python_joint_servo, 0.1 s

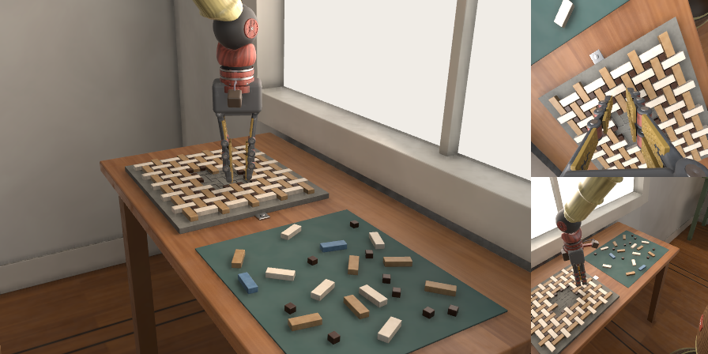R joints 0 40 26 71 1 41 -45, 712 -2 67, 1 1 -100, -69 72 0, 24. Torso joints 249. Camera -22 -734 469, 69 62 -38, 67 -74 0
arm.servo_j([0.007, 0.704, 0.458, 1.245, 0.011, 0.722, -0.781])
arm.gripper.move(0.024)
torso.move(0.249)

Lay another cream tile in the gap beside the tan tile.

arm.servo_j([0.086, 0.681, 0.472, 1.272, 0.000, 0.712, -0.696])
